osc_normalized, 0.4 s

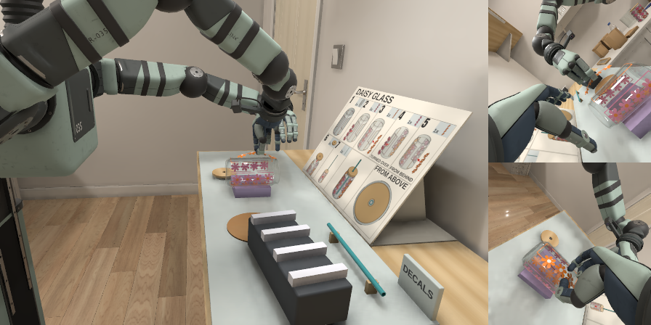R 502 57 118, -5 -3 -100, 5 100 -4, 9, tips 14 23 91, 15 53 92, 6 37 55, -8 35 49. L 579 123 125, -7 -50 -86, 5 86 -50, 81, tips 13 10 103, 18 -86 105, 4 -89 105, -10 -90 102. Base. Camera 342 -687 356, 16 93 -32, 99 -16 3

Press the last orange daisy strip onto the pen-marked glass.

[-0.015, 0.218, -0.085, -0.006, 0.006, -0.043, 1.00, 0.000, 0.000, 0.000, 0.000, 0.000, 0.000, 0.000, 0.000, 0.000, 0.000, 0.000, 0.000, -0.001, 0.003, 0.000, 0.000, 0.000, 0.000, -1.00, 0.000, 0.000, 0.000, 0.000, 0.000, 0.000, 0.000, 0.000, 0.000, 0.000, 0.000, 0.000, 0.000, 0.000, 0.000]
